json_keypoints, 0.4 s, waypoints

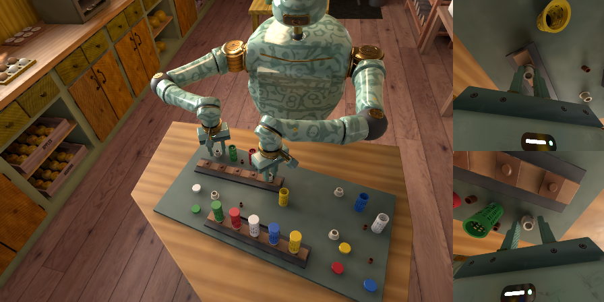R 447 -234 31, 0 0 -100, 45 -89 0, 37. L 535 -15 54, 1 0 -100, 72 -69 1, 20. Base. Camera 1092 89 808, -62 -27 -74, -29 95 -11
{"right": {"points": [447.7, -234.5, 150.6, 434.5, -208.7, 30.8, 460.0, -259.8, 30.5]}, "left": {"points": [534.5, -14.5, 174.0, 549.7, -28.6, 54.2, 520.9, -0.9, 53.9]}, "base": [0.0, 0.0, 0.000]}

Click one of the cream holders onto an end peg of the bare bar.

{"right": {"points": [447.6, -233.8, 149.9, 439.0, -217.4, 29.9, 455.2, -249.8, 29.8]}, "left": {"points": [534.8, -14.5, 173.9, 547.6, -26.9, 54.0, 522.4, -2.6, 53.9]}, "base": [0.0, -0.1, 0.000]}
